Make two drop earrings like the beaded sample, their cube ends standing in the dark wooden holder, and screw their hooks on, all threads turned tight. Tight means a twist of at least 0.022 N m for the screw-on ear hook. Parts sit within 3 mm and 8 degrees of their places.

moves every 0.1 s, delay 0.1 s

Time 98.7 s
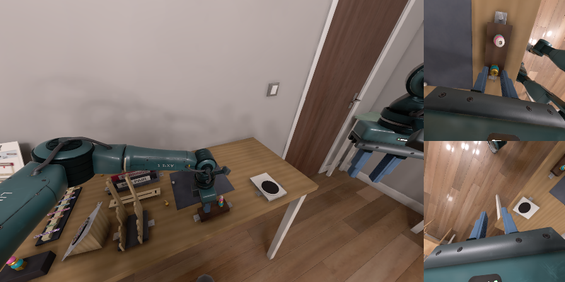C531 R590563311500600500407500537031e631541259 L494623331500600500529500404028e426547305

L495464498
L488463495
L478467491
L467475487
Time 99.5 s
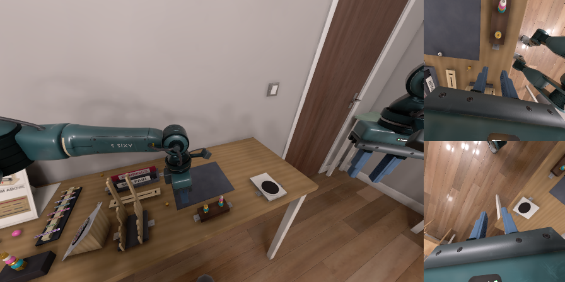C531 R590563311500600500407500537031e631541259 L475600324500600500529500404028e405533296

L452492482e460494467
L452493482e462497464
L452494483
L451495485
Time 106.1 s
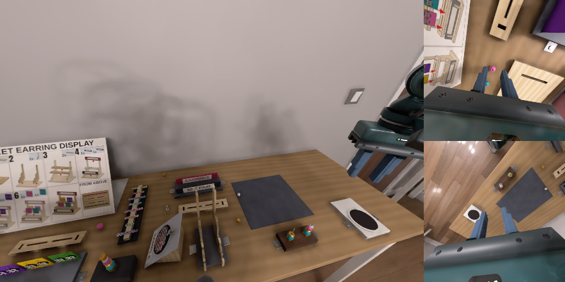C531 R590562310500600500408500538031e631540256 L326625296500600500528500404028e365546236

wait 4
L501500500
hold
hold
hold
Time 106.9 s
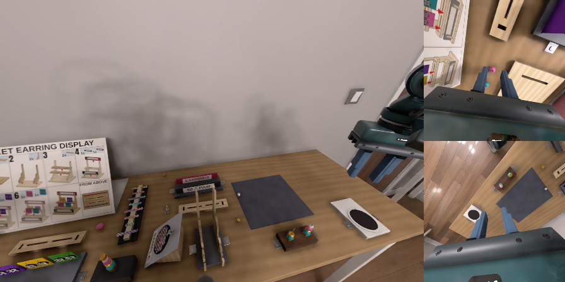C531 R590562310500600500408500538031e631540257 L326626296500600500528500404028e365546236

L498504500
L496509500
L495515501
L495518500
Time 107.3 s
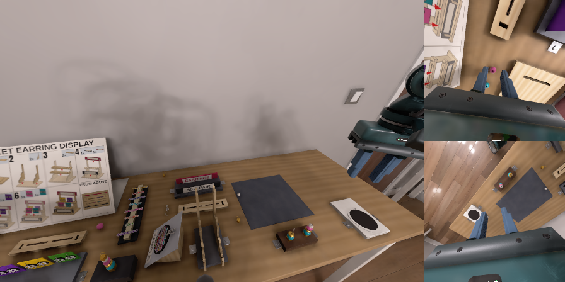C531 R590562310500600500408500538031e631540257 L325629297500600500528500404028e365547238

L497514500
L498509499
L499505500
hold
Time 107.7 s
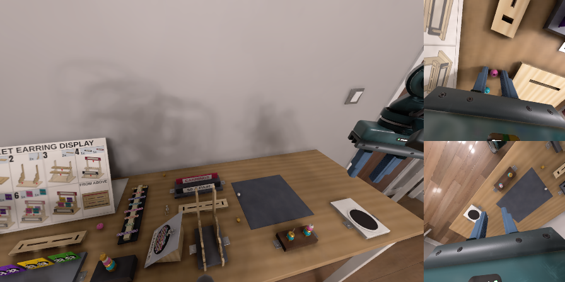C531 R590562310500600500408500538031e631540257 L324634296500600500528500404028e365548241

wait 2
L500499500500500500483
hold
L500500500
hold
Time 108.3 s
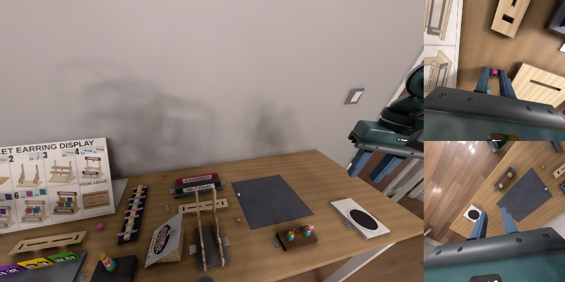C531 R590562310500600500408500538031e631540256 L324634297500600500528500404017e365548242

hold
hold
L500497500
L500492500
L501483500
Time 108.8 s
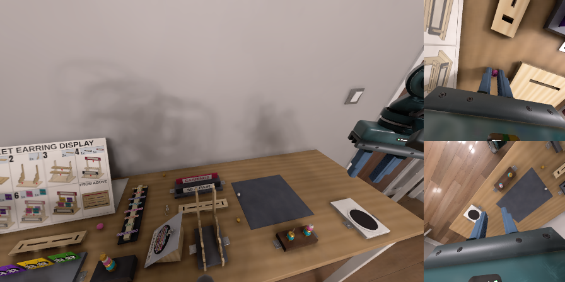C531 R590562310500600500408500538031e631540256 L324633296500600500528500404014e365548241

L502472500
L506465501
L513463503
L524469506
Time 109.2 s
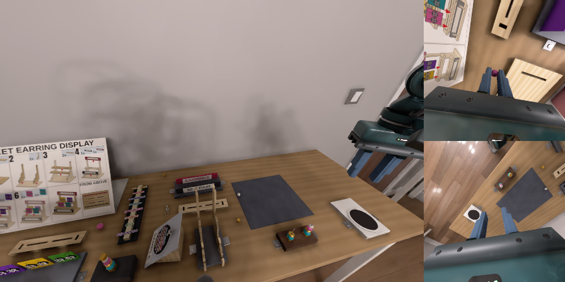C531 R590562310500600500408500538031e631540257 L326621297500600500528500404014e365546236

L536478508
L544487510
L548494511
L550498512
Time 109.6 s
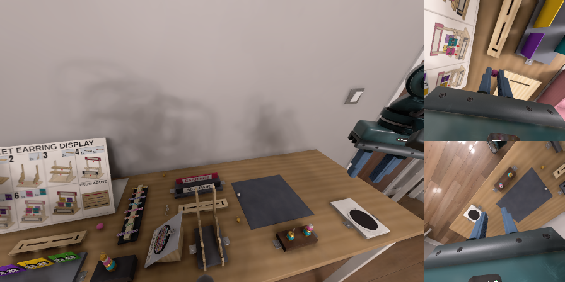C531 R590562310500600500408500538031e631540257 L342612301500600500528500404014e364545230

L551498512
L551498512
L550498512500500500500
L550498512
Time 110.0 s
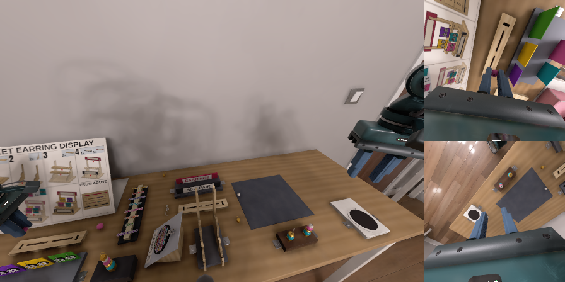C531 R590562310500600500408500538031e631540257 L364611306500600500528500404014e364545230

L551498512
Re499500500 L551498512e502497521
L550498512
L550498513
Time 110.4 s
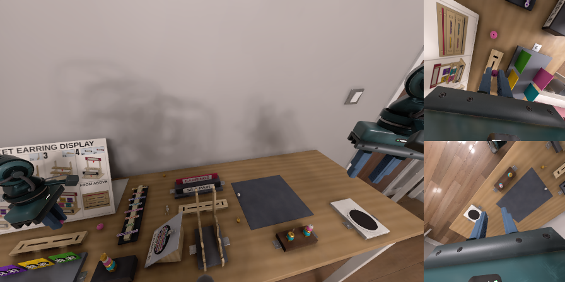C531 R590562310500600500408500538031e631541257 L387611311499600500528500404014e365545238

L551499512
L548498511
L545498510
L538498509
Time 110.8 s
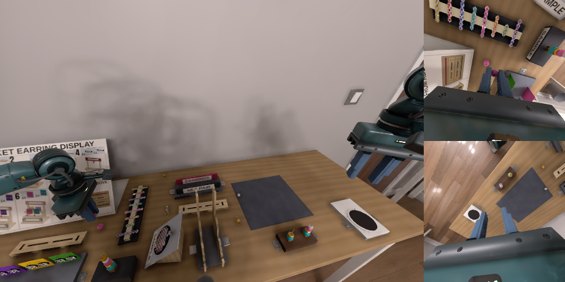C531 R590563310500600500408500538031e631541256 L408610316499600500528500404014e367546251

L531498508
L523499505
L514500503
L507500502
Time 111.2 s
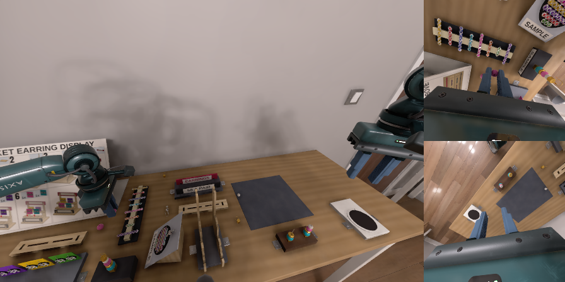C531 R590563310500600500408500538031e631541256 L421610318500600500528500404014e371547262

hold
hold
hold
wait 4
B499500497
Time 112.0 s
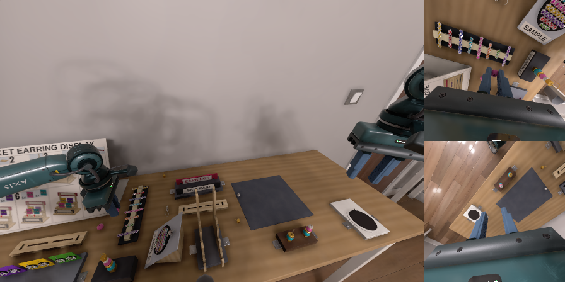C531 R590563310500600500408500538031e631541257 L422610319500600500528500404014e372547263

B498502487
B496505472
B494507458
B492509446
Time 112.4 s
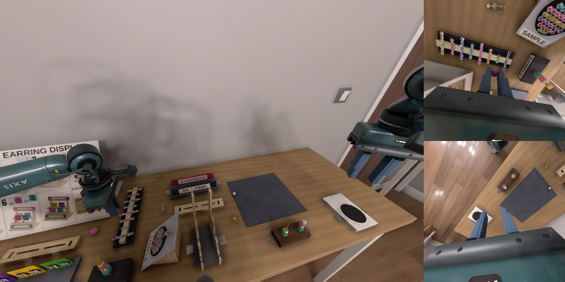C531 R594563309500600500408500539031e635542258 L427610320500600500527500404014e375547263

B491511438
B491512431
B490513429
B490513428
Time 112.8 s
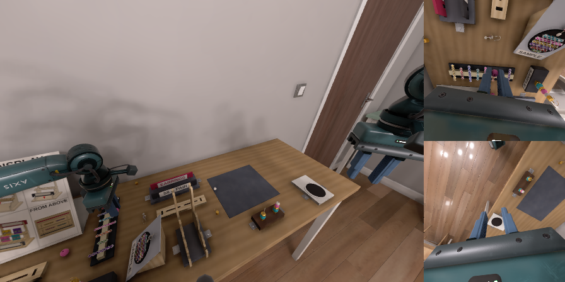C531 R593563307500600500409500541031e632542256 L426610321500600500525500403014e373547264

B491512432
B492510439
B493509448
B494507460
